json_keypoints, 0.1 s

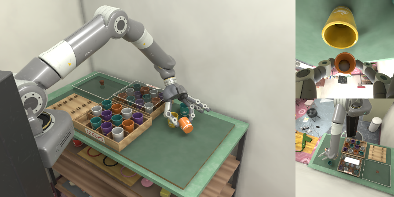R 491 -440 84, -48 -38 -79, 61 -79 1, 46, tips 0 -35 176, 30 126 156, 0 34 178, -30 127 155. Base. Camera -530 -535 835, 83 21 -52, 22 -98 -5
{"arm": {"points": [549.2, -394.3, 178.7, 471.4, -413.4, 83.5, 511.4, -465.7, 84.1], "thumb": [0.0, -35.0, 175.7], "index": [30.3, 126.1, 155.6], "middle": [0.0, 34.2, 177.9], "ring": [-30.3, 126.5, 154.9]}, "base": [0.0, 0.0, 0.000]}

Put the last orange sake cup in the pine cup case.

{"arm": {"points": [534.3, -403.6, 189.1, 471.9, -419.2, 84.5, 502.8, -460.1, 84.8], "thumb": [0.0, -28.5, 174.0], "index": [30.3, 125.6, 156.0], "middle": [0.0, 23.1, 175.3], "ring": [-30.3, 126.6, 154.9]}}
